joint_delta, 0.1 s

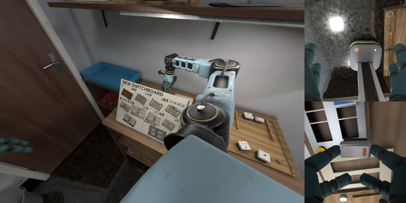R joints 65 94 -77 77 -86 79 -109, 358 -632 133, 0 -1 -100, 2 -100 1, 41, tips 18 -28 131, 19 29 131, -19 14 109, -19 -13 109. L joints 118 30 -115 84 -65 83 -42, 522 142 271, 0 0 -100, 0 -100 0, 112, tips 19 66 131, 19 -66 131, -19 -66 131, -19 66 131. Torso joints 701. Base. Head -54 46. Camera 100 -68 622, 40 -57 -72, -81 -58 0

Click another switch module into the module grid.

R502416518448467509470485t499504500i500493499m500500500r500500500 L500501500501500500501500 E501500
